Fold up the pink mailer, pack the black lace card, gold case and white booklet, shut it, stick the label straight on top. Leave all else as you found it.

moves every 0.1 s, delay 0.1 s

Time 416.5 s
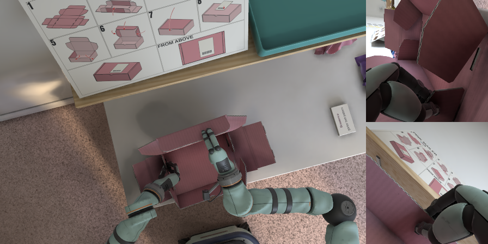C585 R515739269465544583483410541000t514536603i517545605m504544606e608749215 L487784243482581556405501469000t512467604i518459605m503458605e438766152

R495534523503500502500e487513497
R498523514502500501500t504533479i498475485m501484491
R500512507t503531482i498478487m501486492
R502502501t501515494i499490496m500493497
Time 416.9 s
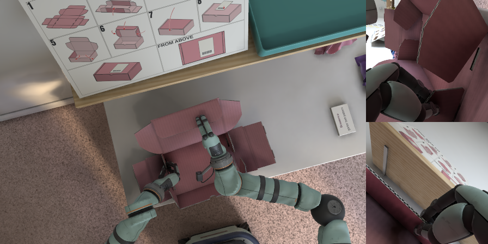C585 R512751278464537586486407534000t514534604i518543605m504544605e603754214 L487784243482581556405501469000t512467604i518459605m503458605e438766153

R504494496497501499500t499500500i499500500m499500500
R505487492496501499500t500499500i500501500m500501500
R506482489496500499500t500499500i500502500m500502500
R507479485495500498500t500499499i500502499m500502499e510489503
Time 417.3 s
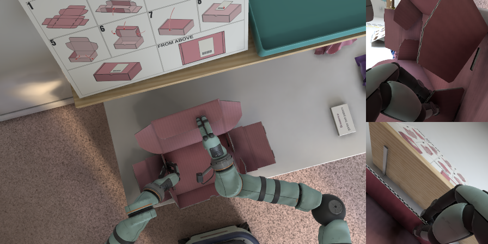C585 R512749276464539585485408536000t514532604i517545605m503545605e604753214 L487784243482581556405501469000t512467604i518459605m503458605e438766153

R507478481495500498500t500497499i500503499m500504499e510488503
R509476477494500498500t500491500i500510500m500511500
R510474472493500497500t499491501i500512501m501509501
R509481467492498495500i500508501
